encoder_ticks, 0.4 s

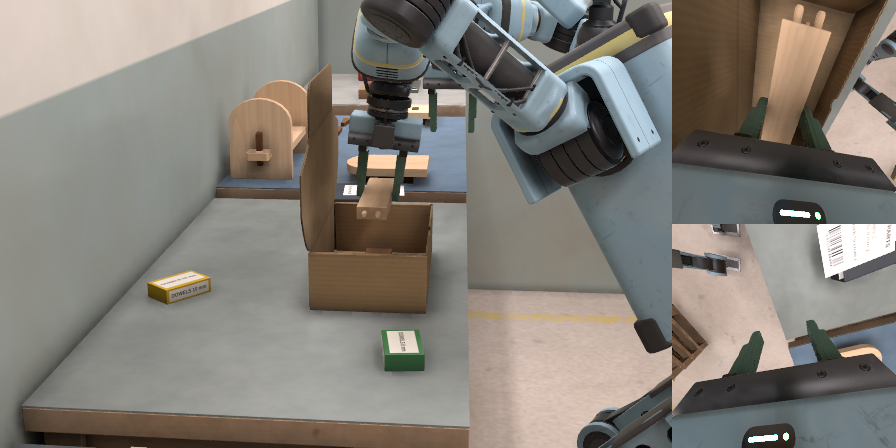R joints 141 37 -91 108 -72 96 -39, 466 -147 188, 0 -1 -100, 93 37 0, 61. L joints 2 136 40 131 114 -66 0, 404 241 152, 10 6 -99, -90 -42 -11, 45. Torso joints 332. Base. Camera -387 1591 548, 52 -81 -28, -84 -54 -1
3657,2466,1018,3279,1230,3139,1600,61,2066,3594,2505,3537,3340,1292,2048,45,332,0,0,2048

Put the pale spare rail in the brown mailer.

3657,2467,1018,3279,1230,3138,1600,61,1879,3594,2509,3562,3132,1364,2176,36,332,0,0,2048
